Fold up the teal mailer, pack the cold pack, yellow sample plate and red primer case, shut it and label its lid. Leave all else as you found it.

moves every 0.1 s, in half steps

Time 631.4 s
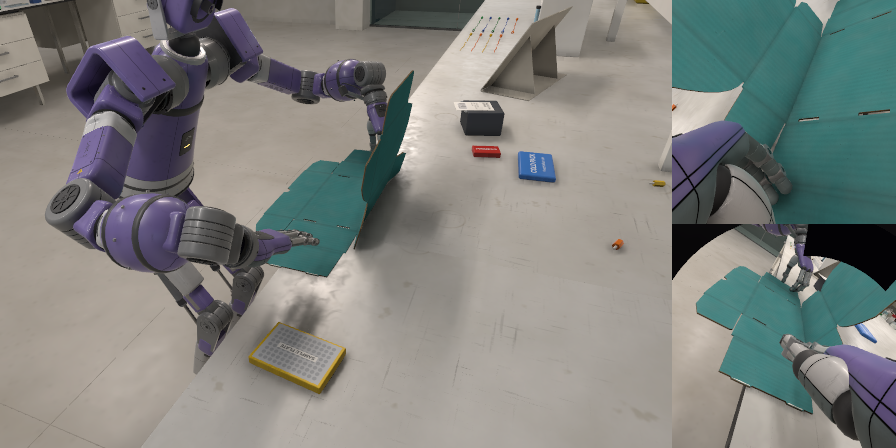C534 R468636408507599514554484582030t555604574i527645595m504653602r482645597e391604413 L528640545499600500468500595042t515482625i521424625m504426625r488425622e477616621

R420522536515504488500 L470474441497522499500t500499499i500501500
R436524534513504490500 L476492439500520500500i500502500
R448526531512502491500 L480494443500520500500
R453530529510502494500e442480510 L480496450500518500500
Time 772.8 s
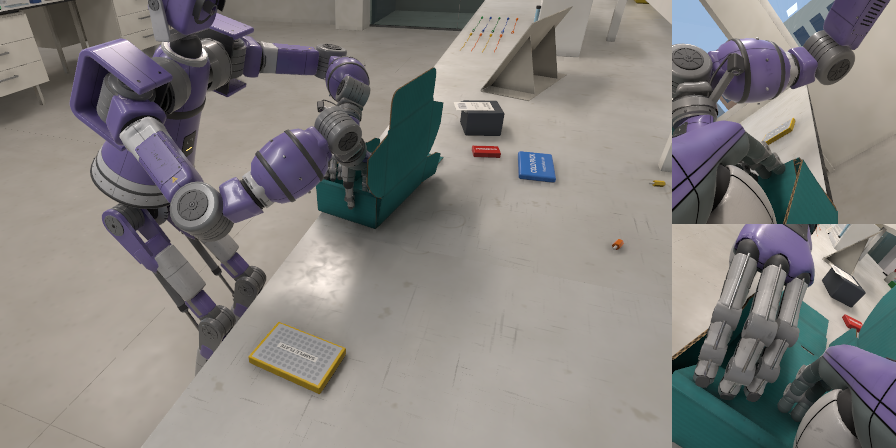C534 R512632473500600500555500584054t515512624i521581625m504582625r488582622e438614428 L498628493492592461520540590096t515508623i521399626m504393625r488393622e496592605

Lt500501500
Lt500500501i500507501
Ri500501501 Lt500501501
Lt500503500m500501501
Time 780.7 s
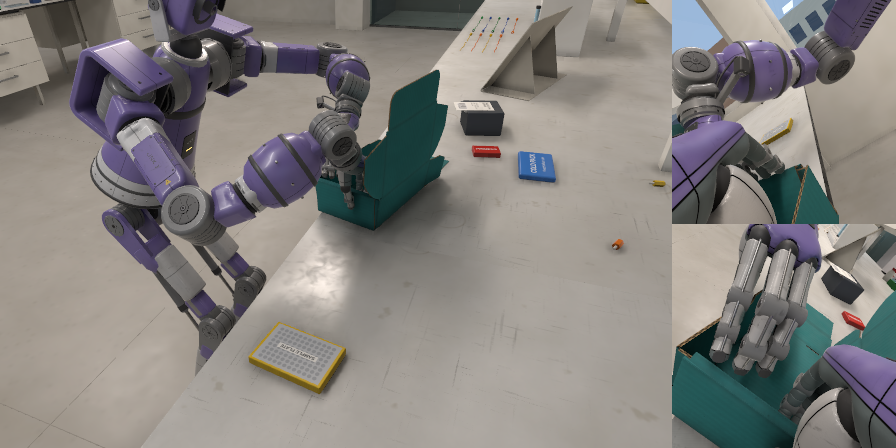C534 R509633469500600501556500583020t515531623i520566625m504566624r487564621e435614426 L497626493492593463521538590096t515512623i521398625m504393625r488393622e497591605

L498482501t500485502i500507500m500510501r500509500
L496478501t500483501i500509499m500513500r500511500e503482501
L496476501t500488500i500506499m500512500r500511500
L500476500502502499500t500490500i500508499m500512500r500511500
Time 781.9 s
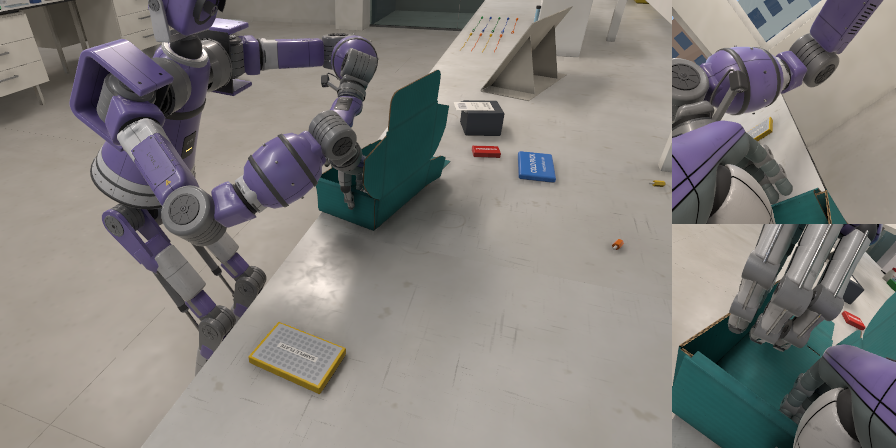C534 R509633469500600501556500583019t515531623i520566625m505566624r487563621e435614426 L498616488494598481535520592037t515477624i521426625m504425625r488424622e502582592

L505492485515510494500
L504492483515512494500
L502494484513510495500
L501502485509508496500
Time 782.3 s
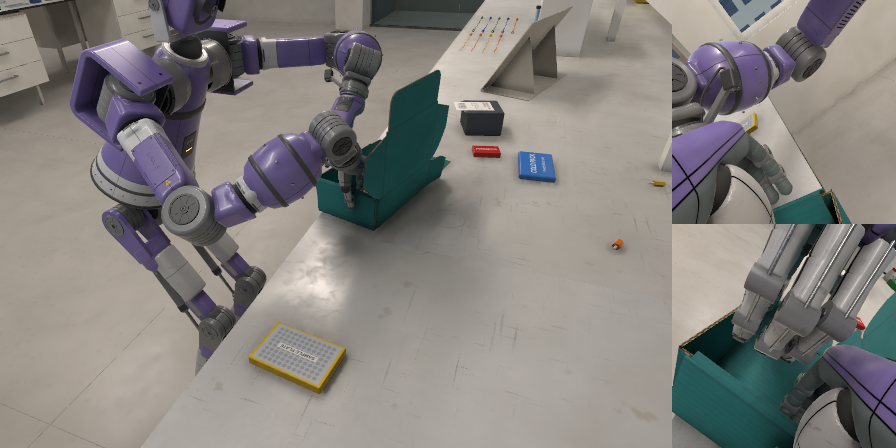C534 R510633469500600501556500583019t515531623i520566625m505566624r487563621e435614426 L499615485496600492542509590040t515480624i521426625m504425625r488425622e504578584

Rt503536482i501478492r501494498 L498510488507504497500
L496518491504502499500
L495520491
L496514495
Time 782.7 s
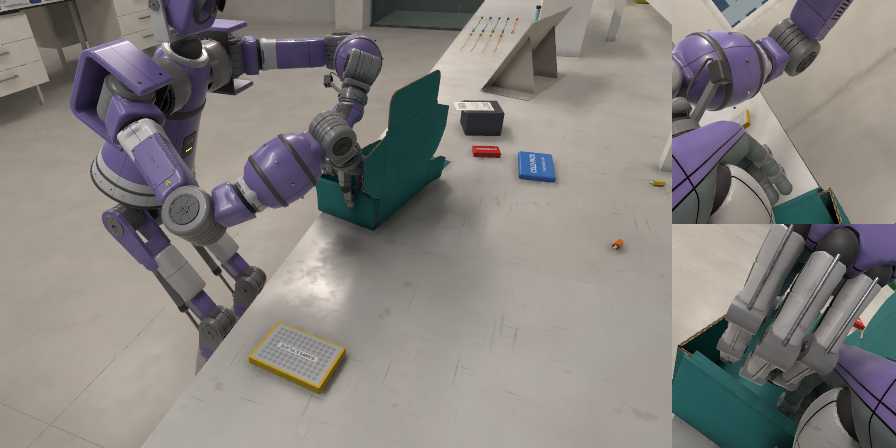C534 R510633469500600501556500583019t515531623i522566625m505566624r488563621e435614426 L498619484497600494544507590040t515480624i521426625m504425625r488425622e505579580

hold
hold
L503510501500502500500e500498500
L505520502500504500500
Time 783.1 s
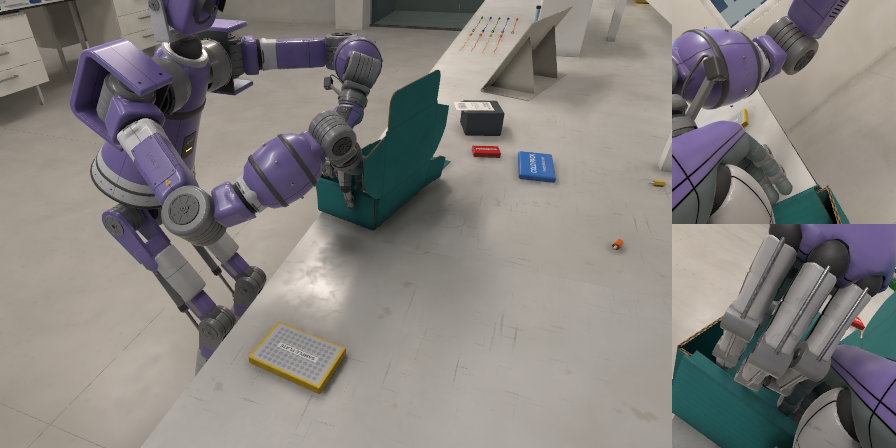C534 R510633469500600501556500583019t515531623i523566625m505566624r488563621e435614426 L498620484497600494545507589040t515480624i521426625m504425625r488425622e505579580

L505522502
L501518502
L500516500
L501522502
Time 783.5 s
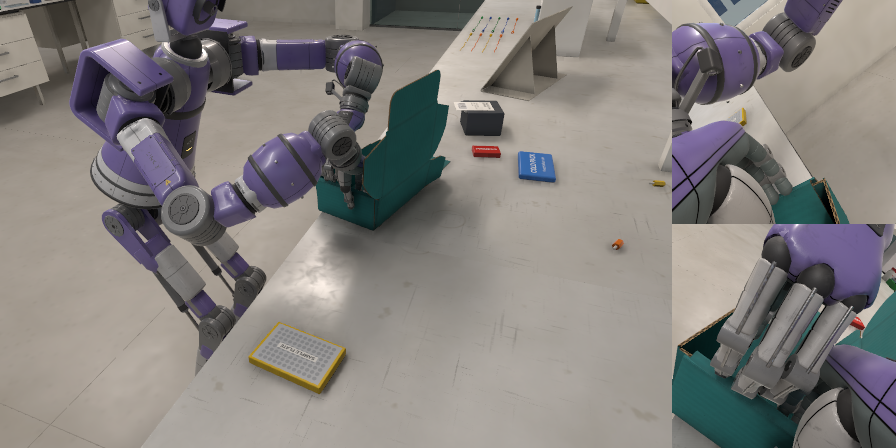C534 R509633469500600501556500583019t515531623i523566625m505566624r488563621e435614426 L498622483497600493545508589039t515480624i521426625m504426625r488425622e505581580

L501528502i501500501
L501532502
hold
Lm499496503
Lm499495504
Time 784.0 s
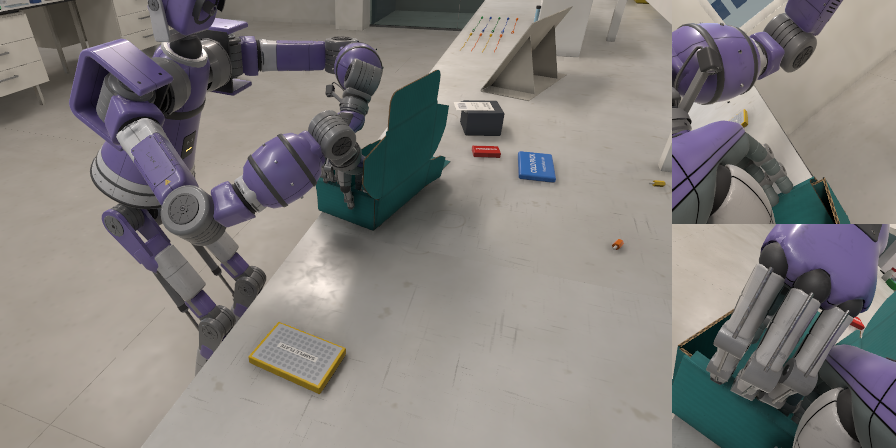C534 R509633469500600501556500583019t515531623i523566625m505566624r488563621e435614426 L498623483496600491545510589039t515480624i522424625m504429623r488425622e505582580

Li500503500m499494504
L501528504m499493505
Li499503500
L502524506m499492505
L500506506m499491505
L496486506i500504500m500490505
L490474506500494500500
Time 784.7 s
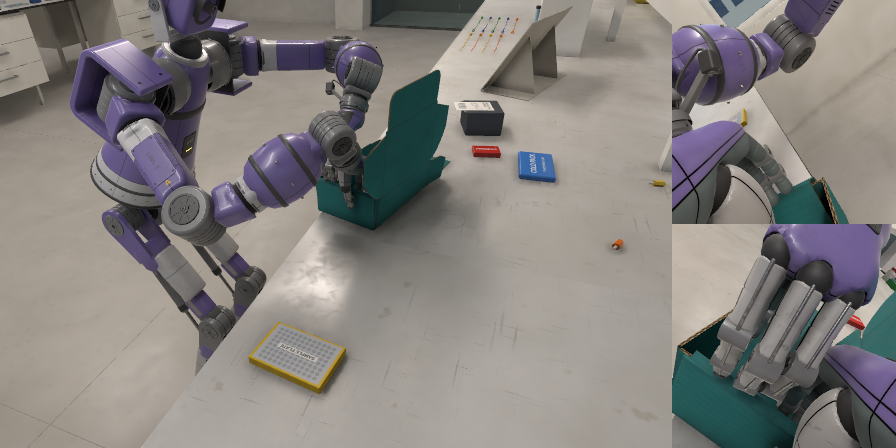C534 R510633469499600501556500583019t515531623i523565625m505566624r488563621e435614426 L498622484496600493545508589040t515480624i521426626m503425627r488425622e505581581

L482470505494484500500i500502500e496480527
L479480508488474502500i500499500m500502498e492484541
L477492507484470504500i500498500m500506497e490492547
L477500507482468505500
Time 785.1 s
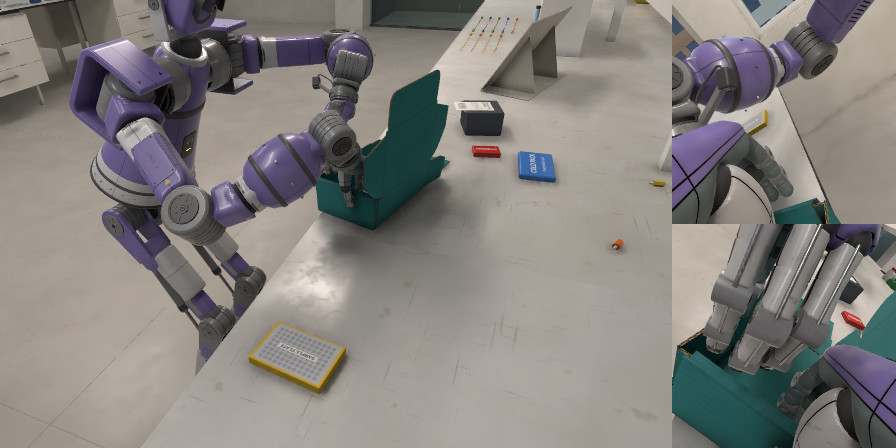C534 R509633469499600501556500583019t515531623i523565625m505566624r488563621e435614426 L494618485497599484530516594041t515480624i521427626m504422627r488425622e503578588

Rt503536482i498479492r500493497 L477498507481466505500
L477500507481468505500
L477502507481468505500
L479508506482470503500
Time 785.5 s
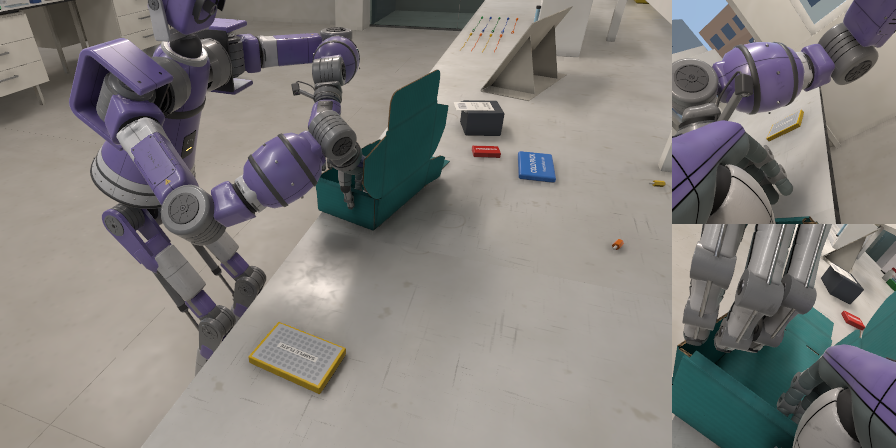C534 R509633469499600501556500583019t516531623i523565625m505566624r488562621e435614426 L489617486499595470506530595040t515480624i521426626m504425626r488425622e501579597

L482514503479470502500
L485520499478468498500
L491524499477468496500
L496522495478472498500
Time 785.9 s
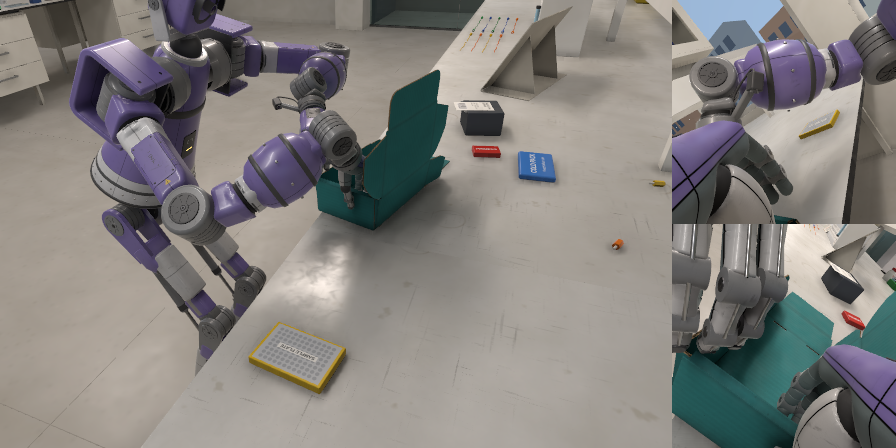C534 R510633469499600501556500583019t516531623i523565625m505565624r488562620e435614426 L486621486508590456485544588040t515480624i521426626m504425626r488425622e498593601

L502522493480474497500
L509516490486480497500
L517508487492488497500
L517504487497494497500
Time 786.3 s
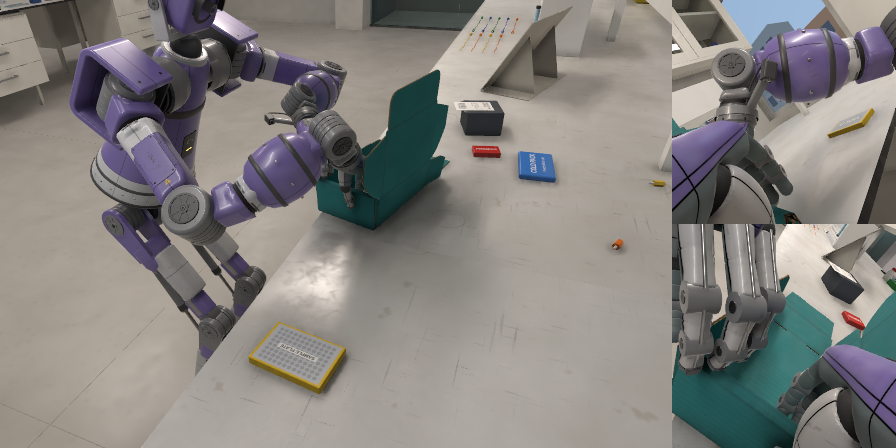C534 R509633469499600501556500583019t516531623i523565625m505565624r488562620e435614426 L488624483517584449473554580040t515481624i521426626m504425626r488425622e495605600

L512502491
L510500494
L510500494t499500500
L510500492
